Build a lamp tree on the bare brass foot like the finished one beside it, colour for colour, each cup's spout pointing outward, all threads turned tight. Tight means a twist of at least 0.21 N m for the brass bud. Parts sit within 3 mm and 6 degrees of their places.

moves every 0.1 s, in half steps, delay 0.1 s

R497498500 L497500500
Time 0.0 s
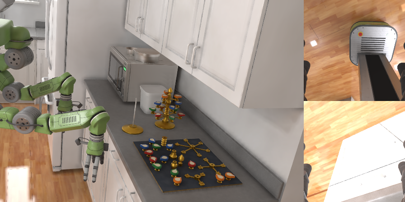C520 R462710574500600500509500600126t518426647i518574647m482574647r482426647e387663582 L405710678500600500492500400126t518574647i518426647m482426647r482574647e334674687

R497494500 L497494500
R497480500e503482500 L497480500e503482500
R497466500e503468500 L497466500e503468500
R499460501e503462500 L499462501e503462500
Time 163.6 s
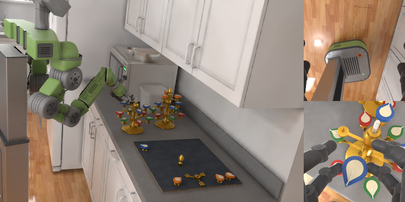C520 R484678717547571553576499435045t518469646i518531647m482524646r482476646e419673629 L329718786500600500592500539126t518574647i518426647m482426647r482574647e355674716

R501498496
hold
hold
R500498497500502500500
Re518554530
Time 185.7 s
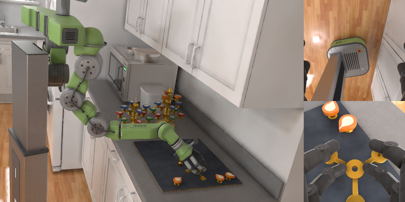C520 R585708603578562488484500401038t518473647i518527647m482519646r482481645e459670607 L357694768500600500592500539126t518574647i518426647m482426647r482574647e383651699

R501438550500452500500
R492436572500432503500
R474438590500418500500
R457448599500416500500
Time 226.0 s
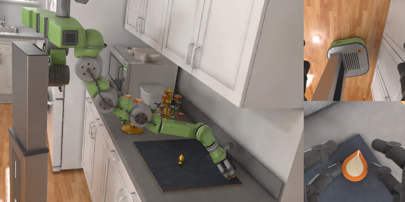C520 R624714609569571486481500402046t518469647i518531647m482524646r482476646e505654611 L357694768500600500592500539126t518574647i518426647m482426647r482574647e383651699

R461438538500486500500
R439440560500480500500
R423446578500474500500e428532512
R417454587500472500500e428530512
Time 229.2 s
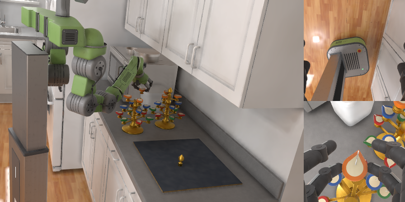C520 R506661737522571567595500468046t518469647i518531647m482524646r482476646e460653636 L357695768500600500592500539126t518574647i518426647m482426647r482574647e384651699

hold
hold
R501500496
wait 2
R500498494
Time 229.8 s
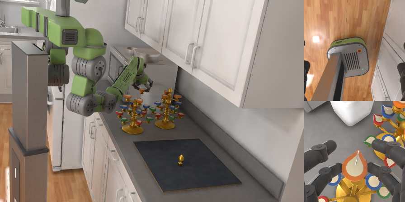C520 R507661737522571567595501468046t518469647i518531647m482524646r482476646e460654635 L357695769500600500592500539126t518574647i518426647m482426647r482574647e383651699

hold
hold
R497508489500502500500
R497518480500504500500
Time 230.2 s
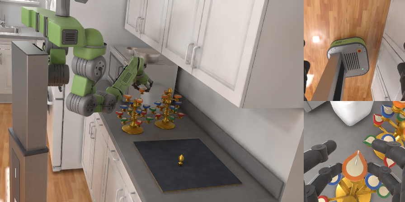C520 R507661737522571567595501468046t518469647i518531647m482524646r482476646e460654635 L357695768500600500592500539126t518574647i518426647m482426647r482574647e383651699

R496528479
R497530483500502500500
R499528490499502501500
R500524494
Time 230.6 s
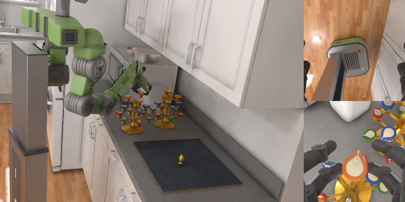C520 R506666734523571567594501467046t518469647i518531647m482524646r482476646e458656632 L357695768500600500592500539126t518574647i518426647m482426647r482574647e383651699

R500514497
hold
hold
Rm500507500r500493500
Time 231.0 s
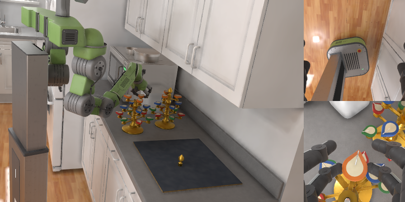C520 R506670733523572566594501466046t518469647i518531647m482524646r482476646e458657631 L357695769500600500592500539126t518574647i518426647m482426647r482574647e383651699

Rm500512500r500488500
Rm500513500r500487500
Rm500510500r500489500
Rm500502500r500498500
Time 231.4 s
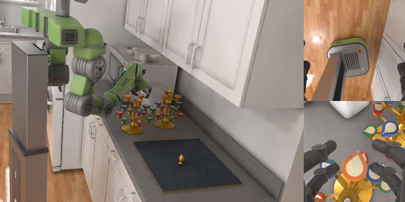C520 R506670733523572566594501466046t518469647i518531647m482535646r482465646e458657631 L357695769500600500592500539126t518574647i518426647m482426647r482574647e383651699

Rm500497500r500503500
Rm500496501
hold
hold
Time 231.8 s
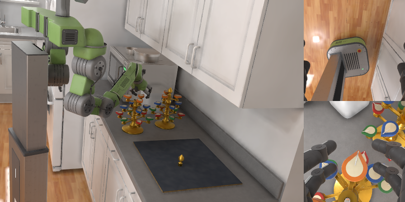C520 R506670733523572566594501466046t518469647i518531647m482534646r482466646e458657631 L357695769500600500592500539126t518574647i518426647m482426647r482574647e383651699

hold
R500474494t500502500i500498500m500496500r500505500
R504452490500502500500t500506499i500491498m500491498r500509499
R519452471497506500500t500502500i500498500m500498500r500501500
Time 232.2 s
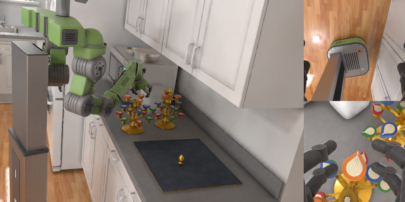C520 R507666733523571566594501466044t518470647i518530647m482531647r482469646e458657631 L357695769500600500592500539126t518574647i518426647m482426647r482574647e383651699

R535470447491512503500t500503499i500496499m500496499r500504499
R550496423489518506500t500498501i500503501m500502501r500499501e509494483
R562516409487522507500e509500477
R568532400484522507500e506506472
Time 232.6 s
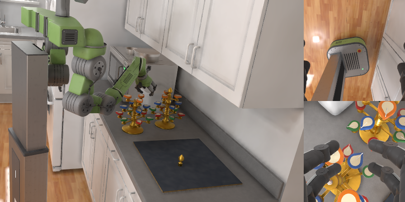C520 R517664719528577558589501455040t518472647i518528646m482528646r482471646e460654628 L357695768500600500592500539126t518574647i518426647m482426647r482574647e383651699

R566536399483524508500
R562542397483524508500
R558544396484526510500
R556544395483526511500
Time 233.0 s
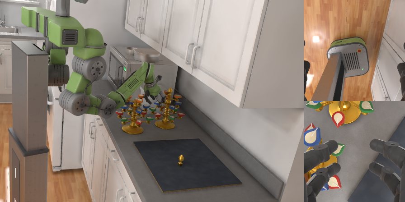C520 R528671700531583545582501442042t518471647i518529647m482529647r482471647e461654624 L357695768500600500592500539126t518574647i518426647m482426647r482574647e383651699

R556546395483528511500
R555548396484530513500
R553550397484530515500
R555550399484532515500
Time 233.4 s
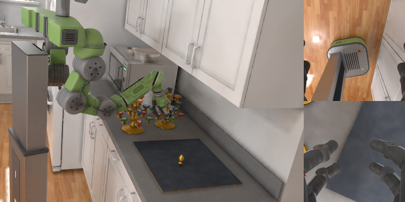C520 R541683675530591527566501425042t518471647i518529647m482529647r482471647e463654619 L357695768500600500592500539126t518574647i518426647m482426647r482574647e383651699

R555552399486536517500e530502493
R555552399487536518500e537500495
R556550397486538520500e548494498
R559546397487540521500e559486498
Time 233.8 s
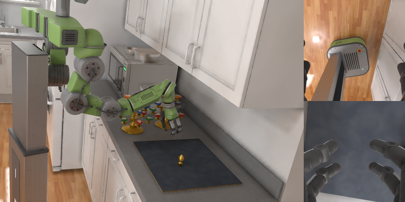C520 R553694654522597512545501411042t518471647i518529647m482529647r482471647e471653618 L357694768500600500592500539126t518574647i518426647m482426647r482574647e383651699

R562540397490542524500e572482497
R562526400491542525500
R556516409493540524500
R542518434494530517500
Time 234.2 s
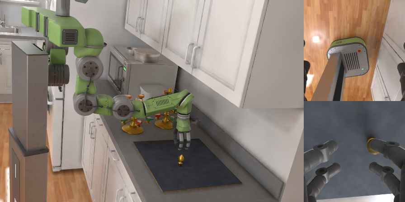C520 R564700636507600502520501402042t518471647i518529647m482529647r482471647e483650617 L357695768500600500592500539126t518574647i518426647m482426647r482574647e383651699

R524526459497518508500
R509520483497508503500
R500506494
hold
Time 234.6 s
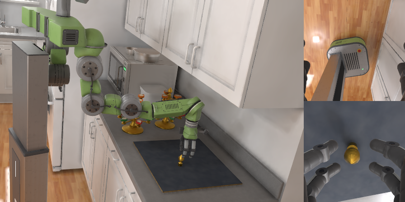C520 R568705628500600500508500400042t518471647i518529647m482529647r482471647e492646615 L357694768500600500592500539126t518574647i518426647m482426647r482574647e383651699

R499498501501500499500
hold
hold
hold
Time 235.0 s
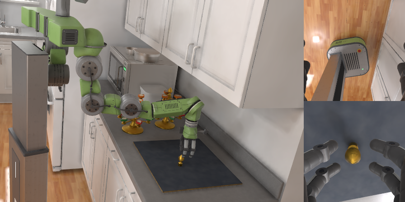C520 R568704628500600500508500400042t518471647i518529647m482529647r482471647e492646615 L357694768500600500592500539126t518574647i518426647m482426647r482574647e383651699

hold
R497498500
R496498501
hold
hold
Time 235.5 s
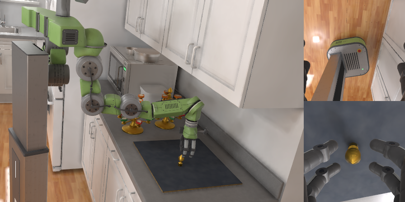C520 R568704628500600500508500400042t518471647i518529647m482529647r482471647e492646615 L357694768500600500592500539126t518574647i518426647m482426647r482574647e383651699

hold
R497518500
R499536501
R499544501
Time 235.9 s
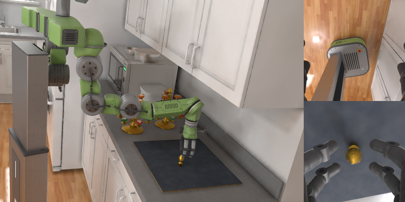C520 R568707629500600500508500400042t518471647i518529647m482529647r482471647e492648615 L357694768500600500592500539126t518574647i518426647m482426647r482574647e383651699

R500536500500500500500
R499524499
hold
hold
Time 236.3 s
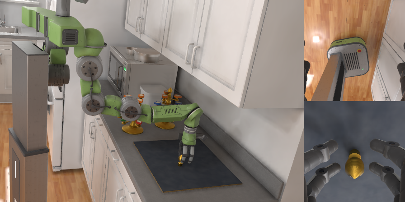C520 R568714629500600500508500400042t518471647i518529647m482529647r482471647e492650615 L357694768500600500592500539126t518574647i518426647m482426647r482574647e383651699

hold
hold
Rm500490500r500509500
Rm500485498r500515498
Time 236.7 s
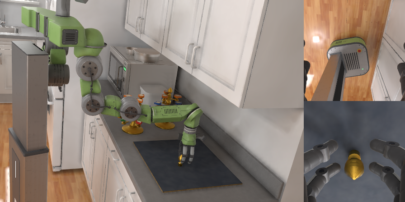C520 R568713629500600500508500400042t518471647i518529647m482528647r482473647e492650615 L357694768500600500592500539126t518574647i518426647m482426647r482574647e383651699

Rm500482495r500518495
Rm500483494r500517494
Rm500483494r500517494
Rm500483494r500517494
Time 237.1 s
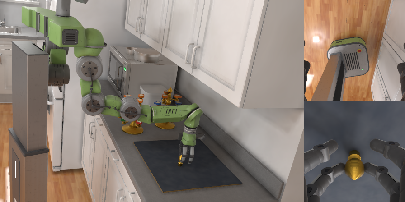C520 R568714629500600500508500400042t518471647i518529647m482519646r482480646e492650615 L357694768500600500592500539126t518574647i518426647m482426647r482574647e383651699

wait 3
R497486500
R497474500
R499462499
R499458499
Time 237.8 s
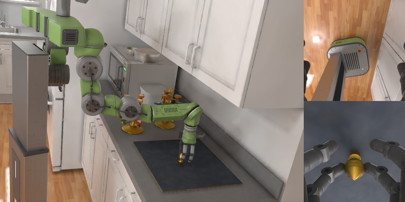C520 R568711629500600500508500400042t518471647i518529647m482519646r482480646e492649615 L357694768500600500592500539126t518574647i518426647m482426647r482574647e383651699

R499470499
hold
R499496499
hold
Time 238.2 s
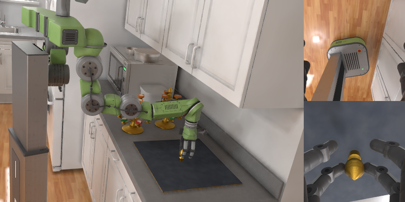C520 R568706629500600500508500400042t518471647i518529647m482519646r482480646e492646615 L357694768500600500592500539126t518574647i518426647m482426647r482574647e383651699

R494496500500494500500
R477490500500464500500
R458484500500430500500e467518498
R441482505500408503500e456524498
R435486516500398503500e453526501
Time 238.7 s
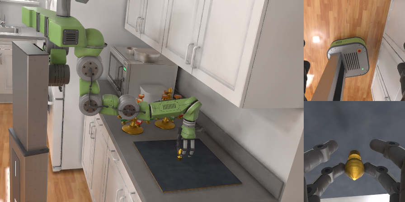C520 R564704629500600500532500405042t518471647i518529647m482519646r482480646e488648615 L357694768500600500592500539126t518574647i518426647m482426647r482574647e383651699

R434494545499402501500
R433502569499410501500
R431496567497408503500
R430484552499400504500
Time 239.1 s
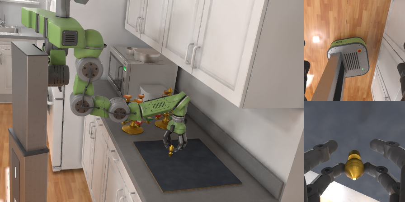C520 R549703639500600499589499455042t518471647i518529647m482519646r482480646e476654617 L357694768500600500592500539126t518574647i518426647m482426647r482574647e383652699

R432480545500394503500e460516505 Le500498500
R439484546500392503500
R460492550499392501500
R482496554499392501500
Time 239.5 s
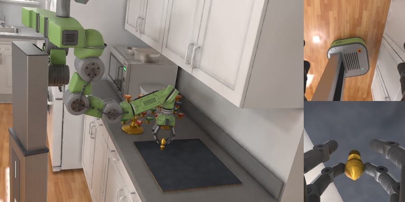C520 R536700649501600498596500529042t518471647i518529647m482519646r482480646e469657619 L357695768500600500592500539126t518574647i518426647m482426647r482574647e383651699

R489494558500394503500
R485488565500394503500
R478476572500394500500e504484530
R471462579501394499500
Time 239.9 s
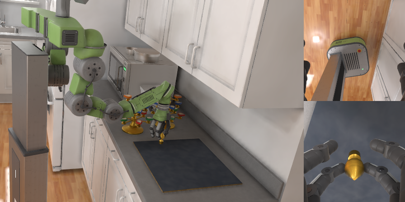C520 R534699662501600498548501587042t518471647i518529647m482519646r482480646e471657624 L357695768500600500592500539126t518574647i518426647m482426647r482574647e383651699

R455446583501398499500
R443438584501400499500
R444428583501398499500
R454422579500396500500
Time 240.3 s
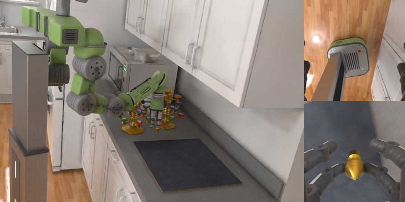C520 R524688680503600500476501597042t518471647i518529647m482519646r482480646e470651632 L357695768500600500592500539126t518574647i518426647m482426647r482574647e383651699

R462414573500396500500
R470408566501396501500
R472408566501396501500
R472412569503398500500
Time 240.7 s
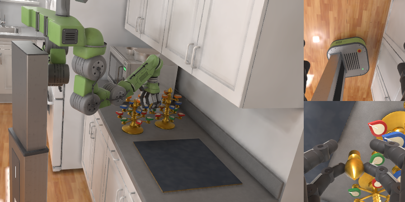C520 R517670696502600502416501554042t518471647i518529647m482519646r482480646e471635641 L357695769500600500592500539126t518574647i518426647m482426647r482574647e384651699

R468418576503408500500
R464426580503418500500
R463446567503416500500
R467470549501410501500
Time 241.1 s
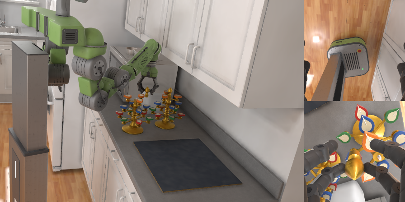C520 R510654713500600504400500491042t518471647i518529647m482519646r482480646e472620651 L357695769500600500592500539126t518574647i518426647m482426647r482574647e384651699

R473494524501402501500
R480508505503396500500
R486514491504394501500
R490512490501396501500
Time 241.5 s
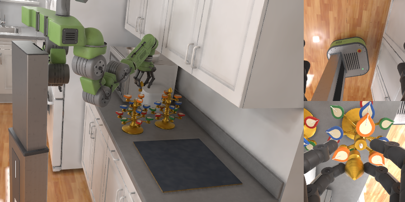C520 R505654718496600503431499428042t518471647i518529647m482519646r482480646e471619653 L357695769500600500592500539126t518574647i518426647m482426647r482574647e384651698

R493518490501404501500
R496520493501420501500
R497514494500452500500
R499504496500482500500
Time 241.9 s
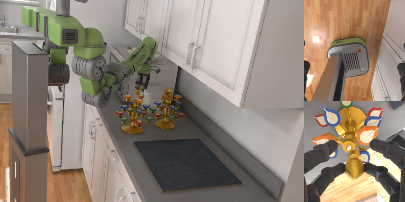C520 R504657716494600500487499401042t518471647i518529647m482519646r482480646e471621653 L357695769500600500592500539126t518574647i518426647m482426647r482574647e384651699

hold
hold
hold
hold
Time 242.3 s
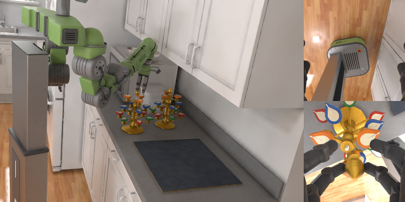C520 R504658716494600500490499400042t518471647i518529647m482519646r482480646e471621653 L357695769500600500592500539126t518574647i518426647m482426647r482574647e384651699

R500496494
hold
R500498494
hold
hold
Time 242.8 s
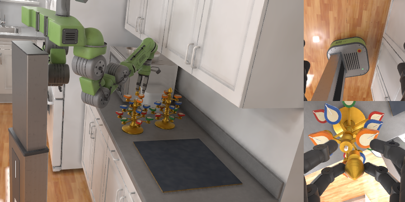C520 R504658716494600500490499401042t518471647i518529647m482519646r482480646e471621653 L357695769500600500592500539126t518574647i518426647m482426647r482574647e384651699

R499496496500498500500
R500500503
R503508514501500501500
R504516518
R503524517501500504500
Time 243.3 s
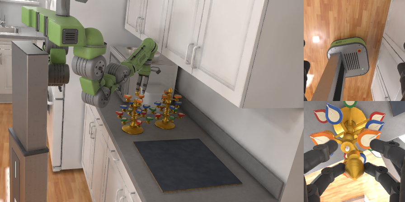C520 R504659718494600500490499400042t518471647i518529647m482519646r482480646e472622655 L357695768500600500592500539126t518574647i518426647m482426647r482574647e384651699

R500524508
R500520500
R499514496
hold
